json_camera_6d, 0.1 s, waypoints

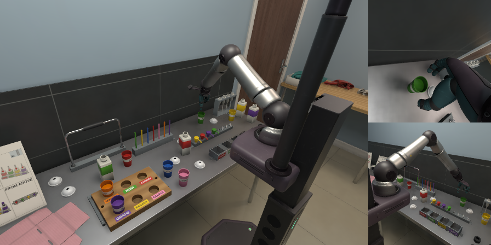R 121 -117 1519, -5 86 51, 8 -51 86, 69, tips 15 5 124, 23 89 126, 6 88 125, -10 40 66, -21 39 60. Base. Camera 828, 5 -85 -52
{"arm": {"position": [0.121, -0.117, 1.519], "rotation": [-0.996, -0.083, 0.040, 0.077, -0.508, 0.858], "gripper": 0.069, "thumb": [0.015, 0.005, 0.124], "index": [0.023, 0.089, 0.126], "middle": [0.006, 0.088, 0.125], "ring": [-0.010, 0.040, 0.066], "little": [-0.021, 0.039, 0.060]}, "base": [0.000, 0.000, 0.000]}

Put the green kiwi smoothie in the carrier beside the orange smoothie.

{"arm": {"position": [0.130, -0.099, 1.555], "rotation": [-0.997, -0.075, 0.030, 0.064, -0.512, 0.857], "gripper": 0.069, "thumb": [0.015, 0.005, 0.124], "index": [0.024, 0.088, 0.125], "middle": [0.006, 0.088, 0.125], "ring": [-0.010, 0.040, 0.066], "little": [-0.021, 0.039, 0.059]}, "base": [0.000, 0.001, 0.000]}
